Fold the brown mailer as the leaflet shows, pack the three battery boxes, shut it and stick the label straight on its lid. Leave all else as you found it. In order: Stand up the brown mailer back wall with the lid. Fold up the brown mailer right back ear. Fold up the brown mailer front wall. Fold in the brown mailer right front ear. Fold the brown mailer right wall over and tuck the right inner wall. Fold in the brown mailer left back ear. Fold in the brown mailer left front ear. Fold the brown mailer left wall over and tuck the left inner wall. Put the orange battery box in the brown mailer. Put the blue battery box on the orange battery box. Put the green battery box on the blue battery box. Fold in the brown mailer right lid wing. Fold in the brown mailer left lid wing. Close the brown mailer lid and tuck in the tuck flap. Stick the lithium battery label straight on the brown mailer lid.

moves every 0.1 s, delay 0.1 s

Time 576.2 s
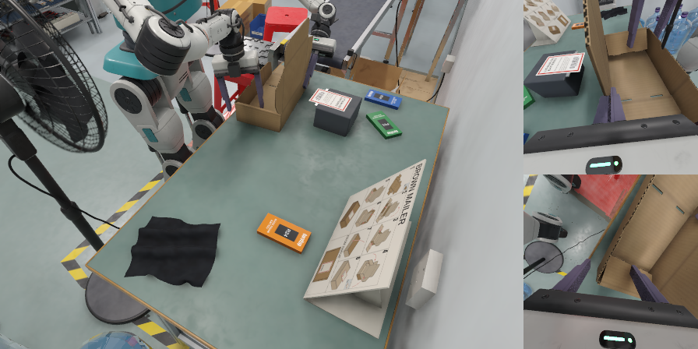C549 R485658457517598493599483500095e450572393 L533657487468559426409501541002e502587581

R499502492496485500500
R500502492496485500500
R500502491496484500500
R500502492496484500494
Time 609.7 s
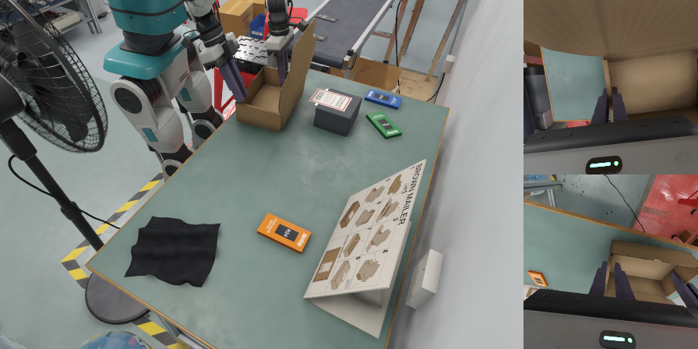C549 R484644451538590478540506592000e467543403 L518659497513599495460500408009e510579574

R501501500
R500505500e499508499
R500509500e497514496
R500510499e496515495
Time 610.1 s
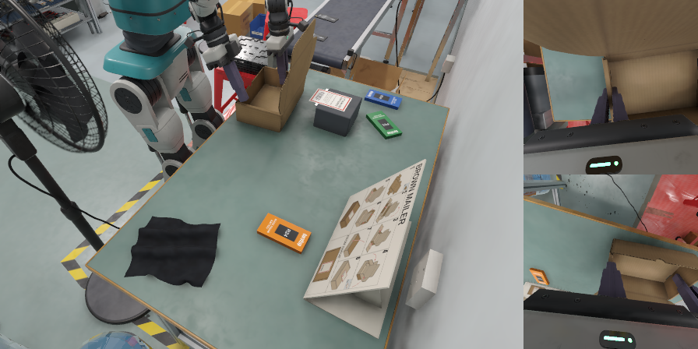C549 R485646451537590477540507592000e467545403 L518659497513599495460500408009e510579574

R500509500e497512496
R500510500e498512500
R500512499e499510501
R499512499e500507501
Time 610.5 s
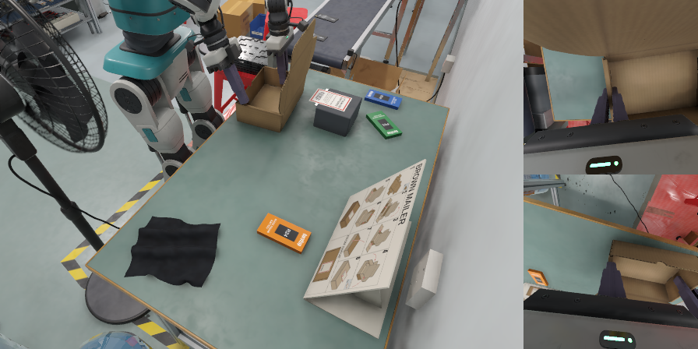C549 R485647451538589477540507592000e467549402 L518659497513599495460501408009e510579574

R499506499
R499491499
R500479500502501501500
R503481506508505499500
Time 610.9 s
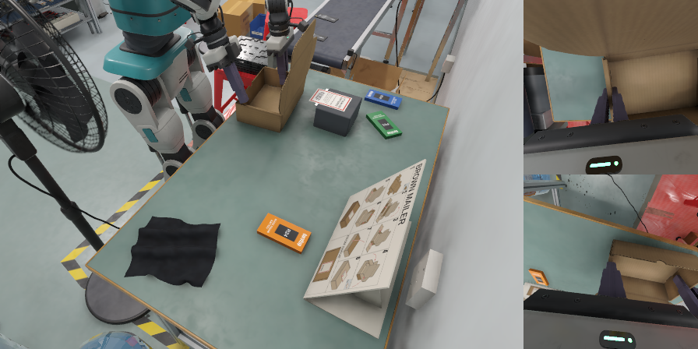C549 R485643451537590478540506591000e466545401 L518660497513599495460500408009e510579574

R504493511513509499500
R504499512515511499500
R505500512515511499500
R505499512516510498500
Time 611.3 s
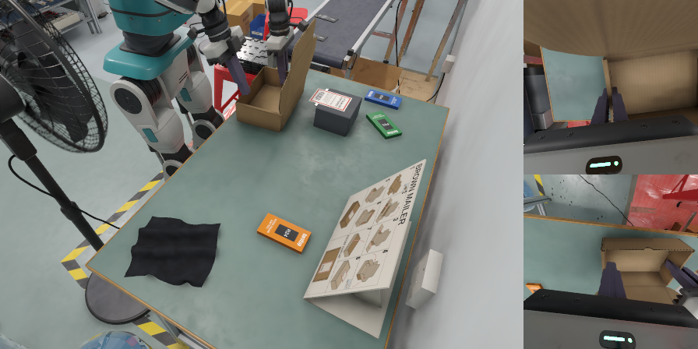C549 R486641456536593491553487584000e460546394 L518659497513599495460500408009e510579574

R505499512516510498500
R505499512515510499500
R506498512515511499500
R505499512515511499500
